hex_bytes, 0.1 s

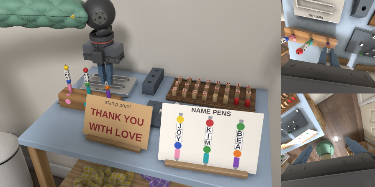R 356 225 443, 0 100 0, 85 0 -52, 110. L -119 435 762, 0 100 0, 95 0 -32, 11. Camera 553, -2 54 84, 100 3 0

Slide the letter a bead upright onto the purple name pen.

8008008008008008000008047FF7FE800800800C34
